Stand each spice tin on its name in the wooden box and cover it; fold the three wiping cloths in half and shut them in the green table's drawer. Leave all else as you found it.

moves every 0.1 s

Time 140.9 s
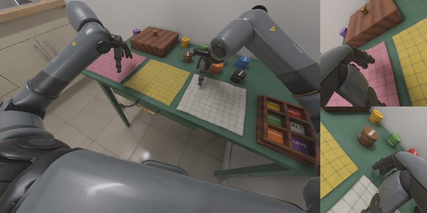C556 R547587355500600500521500598096t517487622i529606624m506607625r482607621e610563277 L454582368500600500479500402096t517513622i529394624m506393625r482393621e390577290 E513556

hold
E490498
E466493
E433486
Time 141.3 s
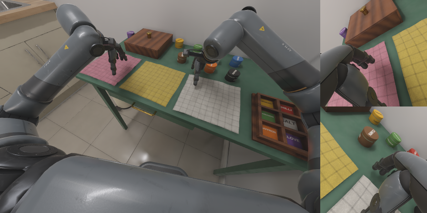C555 R538587358500600500513500599096t517487622i529606624m506607625r482607621e607563285 L443582364500600500487500401096t517513622i529394624m506393625r482393621e386577282 E508555

E402479
E381475
E376474
E386476
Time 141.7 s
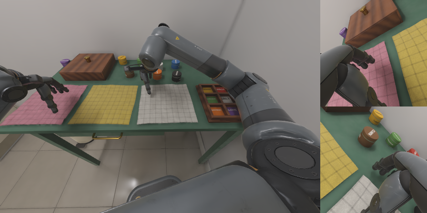C549 R473589360500600500464500593096t517487622i529606624m506607625r482607621e568565329 L387584320500600500536500407096t517513622i529394624m506393625r482393621e377579220 E480549

E412481
E448489
hold
hold
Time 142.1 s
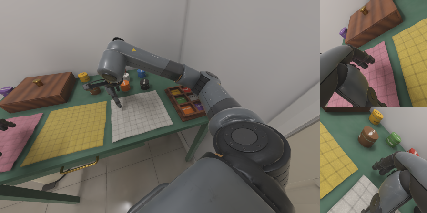C546 R444590350500600500443500582096t517487622i529606624m506607625r482607621e544566342 L370585291500600500557500418096t517513622i529394624m506393625r482393621e383580191 E466546

hold
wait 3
R500499500 L500499500
R500497500e500497500 L500497500e500497500
R500492500e500492500 L500492500e500492500
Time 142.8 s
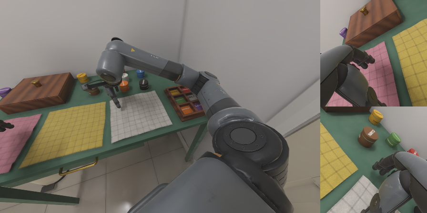C546 R443590349500600500443500582096t517487622i529606624m506607625r482607621e543566342 L369585290500600500557500418096t517513622i529394624m506393625r482393621e383580191 E466546

R500486500e500486500 L500486500e500486500
R500481500e500481500 L500481500e500482500
R500477500e500478500 L500477499e500479500
R501474500e499477500 L500473499e499477501
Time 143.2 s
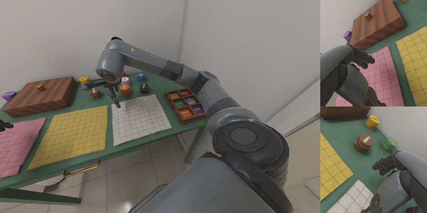C546 R443590349500600500443500582096t517487622i529606624m506607625r482607621e543565342 L369584290500600500557500418096t517513622i529394624m506393625r482393621e383580191 E466546

R501476499e500478500 L501476500e499478501
R500479500e500480500 L501480500e500479500
R500479500e500479500 L500479500e500479500
R500480500e500479500 L500479500e500479500
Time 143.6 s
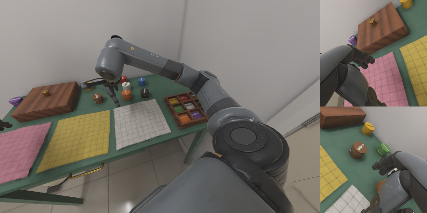C546 R443588349500600500443500582096t517487622i529606624m506607625r482607621e543565342 L369583290500600500557500418096t517513622i529394623m506393625r482393621e383579191 E466546

R500480500e500480500 L500480500e500480500
R500480500e500480500 L500480500e500480500
R500480500e500480500 L500481500e500480500
R500480500e500480500 L500480500e500480500
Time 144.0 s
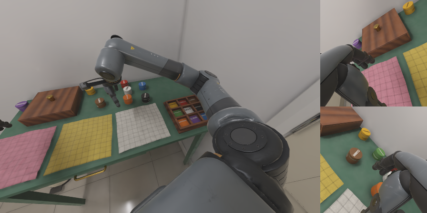C546 R443588349500600500443500582096t517487622i529606624m506607625r482607621e543565342 L369583290500600500557500418096t517513622i529394623m506393625r482393621e383579191 E466546

R500480500e500480500 L500479500e500480500
R500480500e500480500 L500480500e500480500
R501481500e500481500 L501481500e500481500
R501481500e500481500 L500481500e500481500
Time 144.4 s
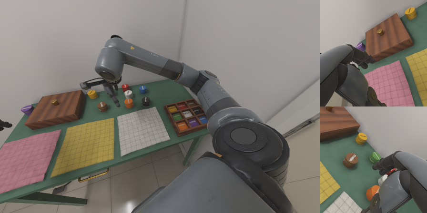C546 R443588349500600500443500582096t517487622i529606624m506607625r482607621e543565342 L369583290500600500557500418096t517513622i529394624m506393625r482393621e382579191 E466546

R500481499e500481500 L500481500e500481500
R500481499e500481500 L500481500e500481500
R500482500e500482500 L500482500e500482500
R500482500e500482500 L500482500e500482500
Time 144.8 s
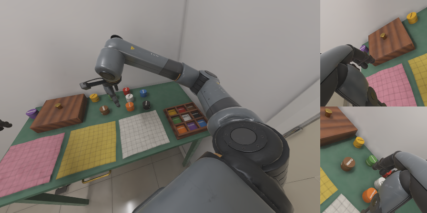C546 R443588349500600500443500582096t517487622i529606624m506607625r482607621e543565342 L369583290500600500557500418096t517513622i529394624m506393625r482393621e382579191 E466546

R500484500e501483500 L500484500e501483499
R500489500e501485499 L500489500e502485498
R500495500 L501495500e501492498
hold
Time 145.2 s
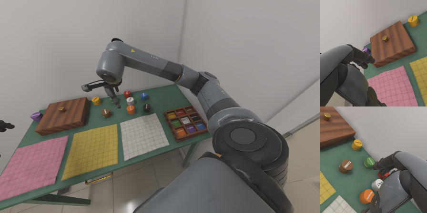C546 R443591349500600500443500582096t517487622i529606623m506607625r482607621e543566342 L369585290500600500557500418096t517513622i529394623m506393625r482393621e383580191 E466546

hold
hold
hold
hold
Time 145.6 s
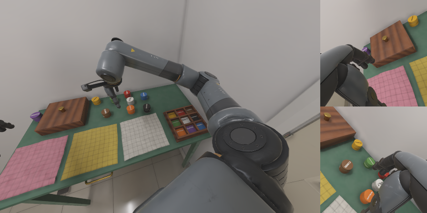C546 R443590349500600500443500582096t517487622i529606623m506607625r482607621e543566342 L369585290500600500557500418096t517513622i529394623m506393625r482393621e383580191 E466546

E507499
E524499
E549498
E577496
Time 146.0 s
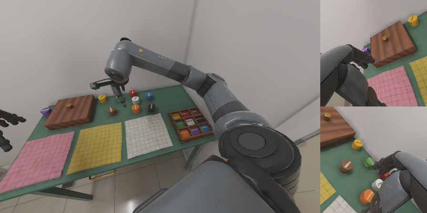C546 R454590354500600500451500587096t517487622i529606623m506607625r482607621e553566338 L375585302500600500550500413096t517513622i529394623m506393625r482393621e380580201 E471546

E603495
E626494
E645493
E660492
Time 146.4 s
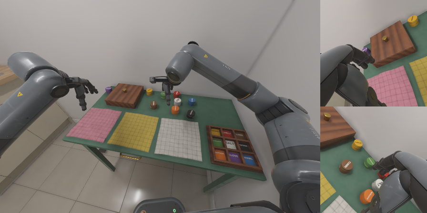C544 R519591361500600500499500600096t517487622i529606623m506607625r482607621e598566298 L425585353500600500501500400096t517513622i529394623m506393625r482393621e380580263 E500544

E669492
E671492
E669492
E660492
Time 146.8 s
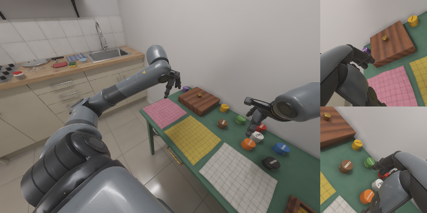C542 R602591313500600500567500574096t517487622i529606623m506607625r482607621e618567214 L528586371500600500433500426096t517513622i529394623m506393625r482393621e434581335 E542542

E646493
E627494
E604495
E577497
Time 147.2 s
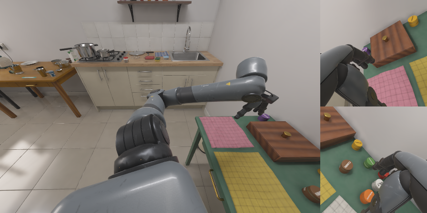C541 R630592242500600500597500524096t517487622i529606623m506607625r482607621e588568151 L601586332500600500403500476096t517513622i529394623m506393625r482393621e503582354 E576541

E548498
hold
hold
hold
